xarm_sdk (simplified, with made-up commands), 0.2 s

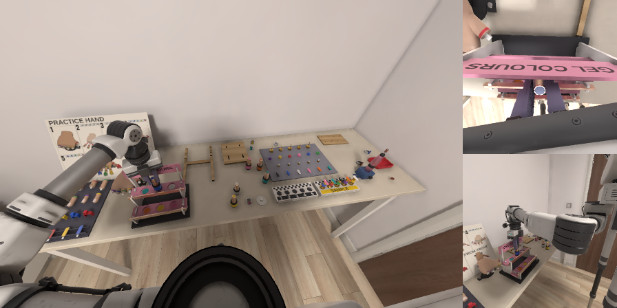R 645 219 139, 0 0 -100, 29 -96 0, 17. Base. Head -10 45. Camera 250 -14 627, 70 -12 -71, -17 -98 0
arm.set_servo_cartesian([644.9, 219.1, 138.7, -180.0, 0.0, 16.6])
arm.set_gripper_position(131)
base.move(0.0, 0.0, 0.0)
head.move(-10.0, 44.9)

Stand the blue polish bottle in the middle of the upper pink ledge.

arm.set_servo_cartesian([644.9, 219.1, 138.2, -180.0, 0.0, 16.6])
arm.set_gripper_position(86)
base.move(0.1, -0.2, 0.0)
